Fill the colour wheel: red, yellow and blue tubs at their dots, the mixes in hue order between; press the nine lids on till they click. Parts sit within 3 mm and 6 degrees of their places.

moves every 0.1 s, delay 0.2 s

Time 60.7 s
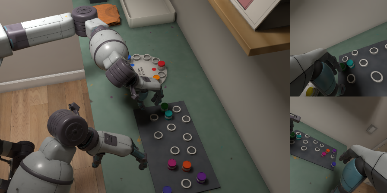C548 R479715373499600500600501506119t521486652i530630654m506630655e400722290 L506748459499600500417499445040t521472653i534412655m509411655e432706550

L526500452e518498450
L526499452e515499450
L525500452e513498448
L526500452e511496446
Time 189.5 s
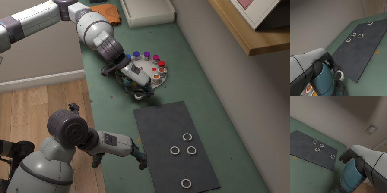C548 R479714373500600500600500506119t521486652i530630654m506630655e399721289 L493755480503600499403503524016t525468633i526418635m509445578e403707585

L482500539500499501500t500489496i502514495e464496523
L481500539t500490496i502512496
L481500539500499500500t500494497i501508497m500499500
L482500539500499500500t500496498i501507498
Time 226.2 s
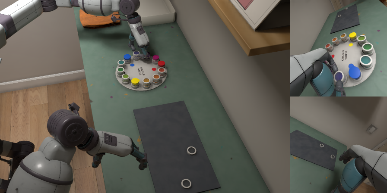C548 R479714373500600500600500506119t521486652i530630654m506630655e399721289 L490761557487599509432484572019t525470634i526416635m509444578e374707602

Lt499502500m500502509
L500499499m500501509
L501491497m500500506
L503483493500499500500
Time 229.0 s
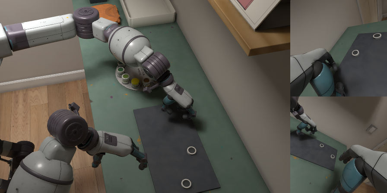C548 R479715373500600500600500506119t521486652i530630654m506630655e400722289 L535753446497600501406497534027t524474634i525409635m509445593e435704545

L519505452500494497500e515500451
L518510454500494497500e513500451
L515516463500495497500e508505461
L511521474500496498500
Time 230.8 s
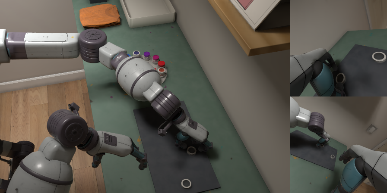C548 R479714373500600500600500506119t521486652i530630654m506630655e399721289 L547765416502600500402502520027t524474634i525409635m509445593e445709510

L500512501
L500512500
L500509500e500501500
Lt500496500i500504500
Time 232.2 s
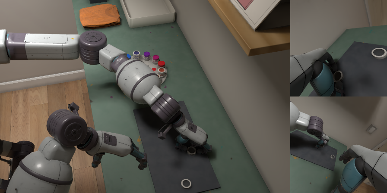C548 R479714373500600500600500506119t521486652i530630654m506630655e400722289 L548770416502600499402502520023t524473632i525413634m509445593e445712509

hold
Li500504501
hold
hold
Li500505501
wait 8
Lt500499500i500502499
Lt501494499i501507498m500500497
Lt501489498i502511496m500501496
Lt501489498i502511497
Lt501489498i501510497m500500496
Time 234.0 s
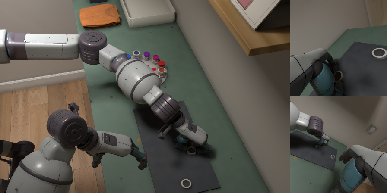C548 R479714373500600500600500506119t521486652i530630654m506630655e400722289 L547770416503600499402503520021t524472632i526415634m509445592e445712510

L501506499500500500500m500500496
Lt501489498m500500496
L501507500i502511497m500500496
hold
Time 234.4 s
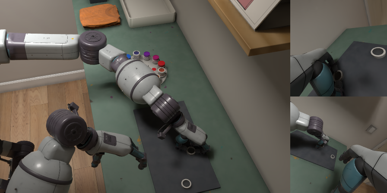C548 R479714373500600500600500506119t521486652i530630654m506630655e400722289 L547770416502600500402502520016t524469632i526418634m509446587e445712510

Lm500500496
hold
Lm500499497
hold
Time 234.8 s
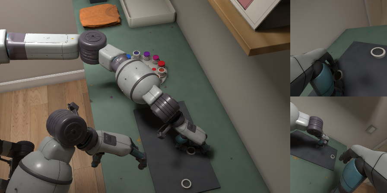C548 R479714373500600500600500506119t521486652i530630654m506630655e400722289 L547770416502600500402502520016t524468632i526417634m509446582e445712510

hold
L502498499
L502488500
L500476504500497500500
L496469510500495500500t501494497i501508497m500499499
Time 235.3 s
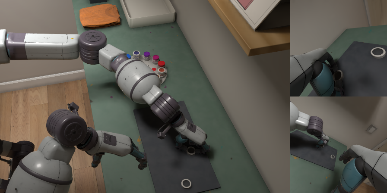C548 R479714373500600500600500506119t521486652i530630654m506630655e400722289 L547769416502600500402502520016t524468633i526417635m509445579e445712510

L492471522500493500500t501497498i500504498e497483521
L489479535500492500500e494484533
L488488542500491500500i501505498
L487495543500491501500t500496498i501507498
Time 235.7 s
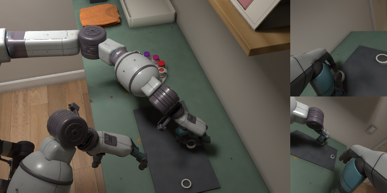C548 R479714373500600500600500506119t521486652i530630654m506630655e400722289 L545758420502600500401502514016t524468633i526418635m509444579e445706514

L486498543500491501500t500494497i501508497
L486499543500491501500t500493497i501509497e488499535
L486501544500491501500t501492496i502510496e487498534
L486501544501491501500t501490496i502511496e486497533
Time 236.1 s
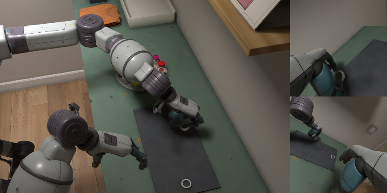C548 R480715373500600500600500506119t521486652i530630654m506630655e399722289 L540755439503600499400503500016t525468633i526418635m509444578e440704531

L486501544501491501500e485498532
L486501544500491501500e484499532
L486500544500491501500e483499531
L486501544501491501500e483499529
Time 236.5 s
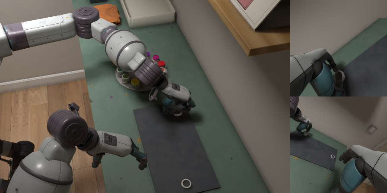C548 R479714373500600500600500506119t521486652i530630654m506630655e399721289 L534755458503600500401503487016t525468634i526418635m509444578e434703546

L486500544501491501500e482499528
L486501544500491501500e481500528
L487500543500491500500e481500526
L486501543501491501500t500492496i501510497e480499526
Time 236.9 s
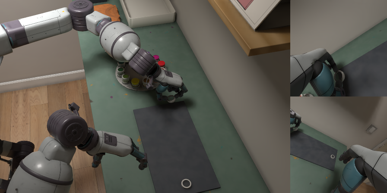C548 R479714373500600500600500506119t521486652i530630654m506630655e399721289 L528755477502600500404502473016t525468634i526418635m509444578e426703559

L486500543500491501500t501491495i502511496e480498525
L486500543500491501500t501492496i502510496e479499524
L486500543500492501500t500493497i501508497e478500523
L486500543501492500500t500495497i501507497e478499522
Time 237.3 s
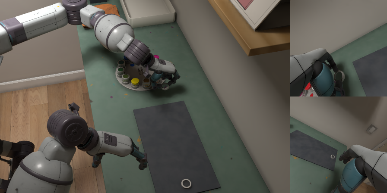C548 R479715373500600500600500506119t521486652i530630654m506630655e399722289 L522755495502600500408502461016t524468634i526418635m509444578e417703571

L486501544501491500500t500498498i501504499e478500521
L486500543500491501500e478499520
L486500543500491501500e478498519
L486500543500491500500i500505498e478498518
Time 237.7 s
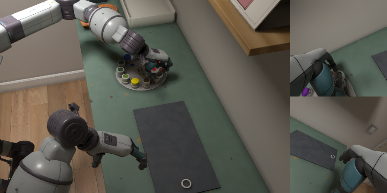C548 R479715373500600500600500506119t521486652i530630654m506630655e399721289 L515755514502600501414503449016t524468634i526418635m509444578e407703581

L486500543500491500500e476499518
L486500544500491501500e476499517
L486501543501491501500e478499515
L487502542501491500500e477500515
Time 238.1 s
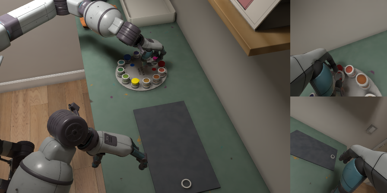C548 R479714373500600500600500506119t521486652i530630654m506630655e399721289 L509755533502600501422502438016t525468633i526418635m509444578e397703590

L488503538500492500500e479500513
L489505533500493501500e483501510
L493509521500495501500e491501505
L498510509e496503502
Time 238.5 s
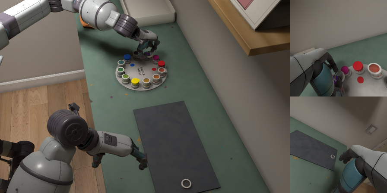C548 R479715373500600500600500506119t521486652i530630654m506630655e399722289 L504755551502600501430502428016t525468633i526418635m509444578e387702596

L500507502
L500503500501500500500
L500500500
hold
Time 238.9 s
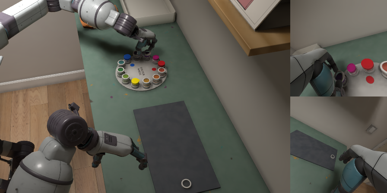C548 R479715373500600500600500506119t521486652i530630654m506630655e399721289 L502759557501600501434501425016t525468633i526418635m509444578e384704598

hold
hold
L500500501497500504500
L500500502494500508500
L501500502492500509500t500497497
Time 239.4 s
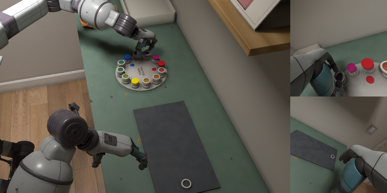C548 R479715373500600500600500506119t521486652i530630654m506630655e399721289 L502759557501600501434502425016t525468633i526418635m509444578e384704598

L501500502493500509500
L500500501496500506500t499497498
hold
hold
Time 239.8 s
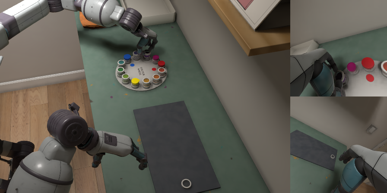C548 R479714373500600500600500506119t521486652i530630654m506630655e399721289 L501759558488599492434486426016t525468633i526417635m509444578e387703596

hold
hold
hold
hold
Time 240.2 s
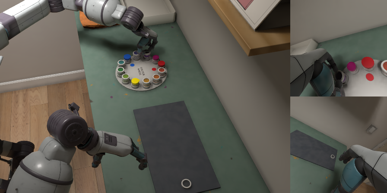C548 R479715373500600500600500506119t521486652i530630654m506630655e399721289 L501759557487599491435484426016t524468633i526417635m509444578e387703596

L500500501
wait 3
L500501500
L500502500
L500503500
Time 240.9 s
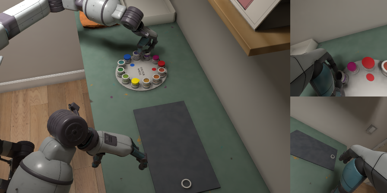C548 R479715373500600500600500506119t521486652i530630654m506630655e399721289 L501759558487599491435484426016t524468633i526417635m509444578e387703596

L500504500
hold
hold
L500501500t500495497i501507498
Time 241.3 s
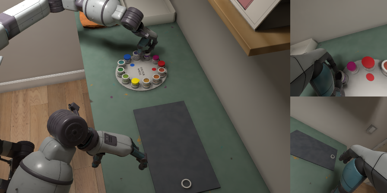C548 R479714373500600500600500506119t521486652i530630654m506630655e399721289 L501760558487599491435484426016t524467633i526417635m509444578e387703596

L500499500t501494497i502508497
Lt501492496i502510496
L501499499t500496498i501506498
L500501499t500498498i500505499
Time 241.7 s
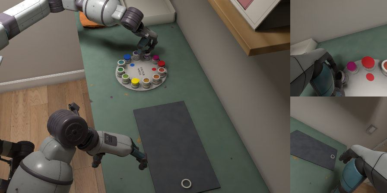C548 R479715373500600500600500506119t521486652i530630654m506630655e399721289 L501760558487599491435484426016t524467633i526417635m509444578e387703596

L500503500
hold
L500502500
Lt500497498i501506498
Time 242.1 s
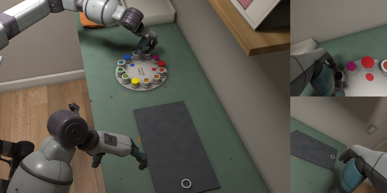C548 R479714373500600500600500506119t521486652i530630654m506630655e399721289 L501760558487599491435484426016t524467633i526417635m509444578e387704596

hold
Lt500495497i502508497
L500500500t500494497i502509496
L500499501499500499500t500495497i501508497
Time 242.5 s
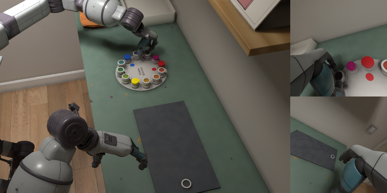C548 R479714373500600500600500506119t521486652i530630654m506630655e399721289 L501760557487599491435484426016t524467633i526417635m509444578e387704596

L499497502496500494500t499498498i500505498
L498498502493500490500i500505499
L498501502494500493500t500497498
L499504501t500496498i501507498e492499504
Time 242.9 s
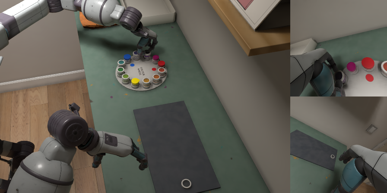C548 R480715373500600500600501506119t521486652i530630654m506630655e399721289 L501760558492599487434485427016t524467633i526417635m509444578e385704597

Lt500497498i501506498
Lt500498498i501505498
hold
hold
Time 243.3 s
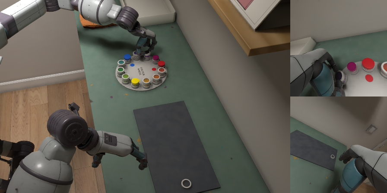C548 R480715373500600500600500506119t521486652i530630654m506630655e399721289 L501761558496598483433485427016t524468633i526418635m509444578e381704599

hold
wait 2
L500498500
L500496500
L501497499503500504500
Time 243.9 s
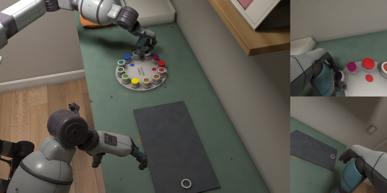C548 R479715373500600500600500506119t521486652i530630654m506630655e399721289 L501761558496598483433485427016t524468633i526418635m509444578e381704599

L501500499506500508500
L502500498507500510500t500497498
L502499498507500510500
L501500498505500507500t500496497i501506498
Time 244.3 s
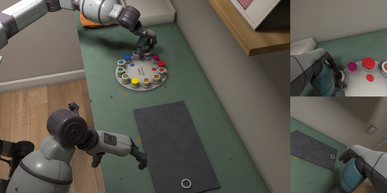C548 R479714373500600500600500506119t521486652i530630654m506630655e399721289 L501760558491599487434484427016t524468633i526418635m509444578e384704597

L500503500t500497498
Li501505499
Lt499498498
hold
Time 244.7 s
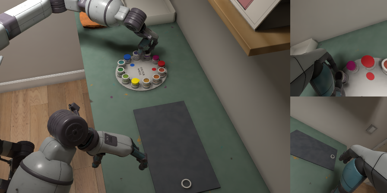C548 R480715373500600500600500506119t521486652i530630654m506630655e399721289 L501760558481598494436483425016t524467633i526417635m509444578e390703594

hold
hold
L500502500
L500503500t500498499i500504499
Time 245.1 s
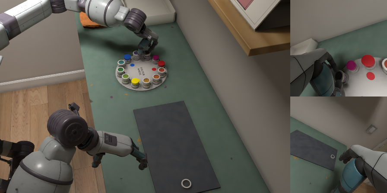C548 R479715373500600500600500506119t521486652i530630654m506630655e399721289 L501761558481598494436483425016t524468633i526417635m509444578e390703594

Lt500499500i500501500
Lt500501500i500499500
hold
Lt500501500i500499500
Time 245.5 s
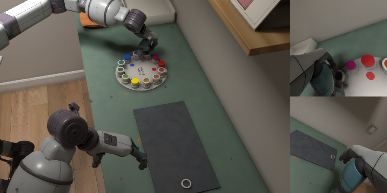C548 R479715373500600500600500506119t521486652i530630654m506630655e399721289 L501761558481598494436483425016t524468633i526417635m509444578e390703594

Lt500502500i500499500
Lt500504500i500497500
Lt500506500i499493500m500501504
Lt500504500i499494500m500502509
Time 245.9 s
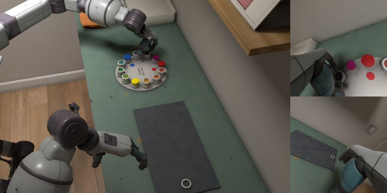C548 R479715373500600500600500506119t521486652i530630654m506630655e399721289 L501761558481598494436483425019t524469633i526416635m509444578e390703594

Lm500502509
L500499500m500501509
L501491497500501500500
L502483492500502500500m500499504
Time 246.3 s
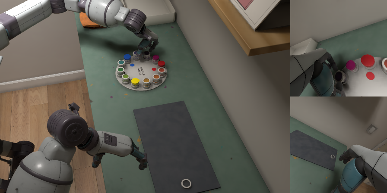C548 R479714373500600500600500506119t521486652i530630654m506630655e399721289 L501761558481598494436483425026t524474633i525409635m509446586e390703594

L505481478500505499500e510491494
L508486463500507498500e514492491
L510492452500508498500e519497487
L511496448500508499500e522500484
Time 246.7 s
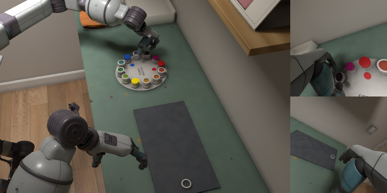C548 R479714373500600500600500506119t521486652i530630654m506630655e399721289 L502756553482598494433483428026t524474633i525409635m509445592e392701593

L511499447500508499500e525501481
L511500447499508498500e525501480
L511500447499509498500e523501480
L511500447499509498500e524501478
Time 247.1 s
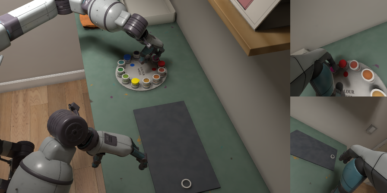C548 R479715373500600500600500506119t521486652i530630654m506630655e399721289 L507753532483599497424485436027t524474633i525409635m509445592e402700586

L511500447499509498500e524501477
L511501447499509498500e524502475
L511499447500509498500e524501473
L511500447500508498500e524501472
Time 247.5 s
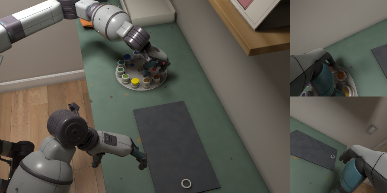C548 R479715373500600500600500506119t521486652i530630654m506630655e400721289 L511754509486599498416487447027t524474633i525409635m509445592e413701576

L511500447499508498500e523501471
L511500447499509498500e522501470
L511499448499509497500e521501469
L510501448499509497500e520502469
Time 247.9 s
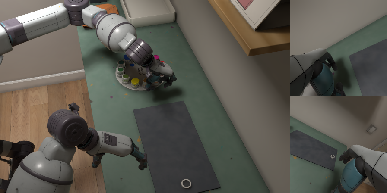C548 R479715373499600500600501506119t521486652i530630654m506630655e399721289 L516754486488599499410488458027t524474633i525409635m509445592e423701564

L511500447499509497500e520501466
L511500447499508498500e519501465
L511500447499508498500e517501465
L510500447500509497500e516501464
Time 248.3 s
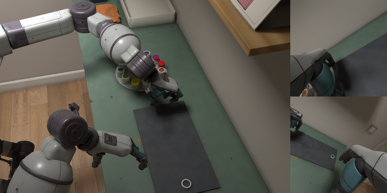C548 R479715373500600500600500506119t521486652i530630654m506630655e400721289 L521753463491600500405491471027t524474633i525409635m509445592e432702549

L511500447500509497500e515501462
L511500448499509498500e514501461
L511500448499509498500e512501461
L510500448499508497500e511501460
